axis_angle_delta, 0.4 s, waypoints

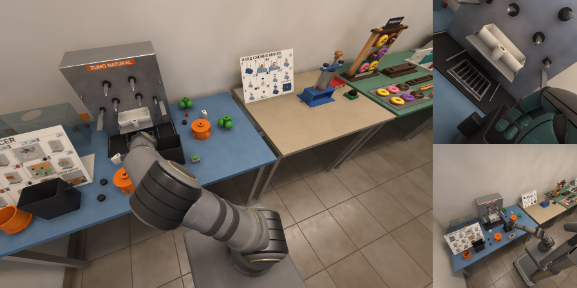R 533 234 194, 8 1 -100, 99 -8 8, 30, tips 13 18 104, 17 60 105, 4 61 105. Base. Camera 13 133 783, 60 -23 -77, -36 -93 0

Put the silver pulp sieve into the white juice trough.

position: -7.5 -4.9 -6.4; rotation: -0.05 0.04 1.00 8.2; gripper: 3.0; thumb: 0.0 0.0 0.0; index: 0.0 0.0 0.0; middle: 0.0 0.0 0.0
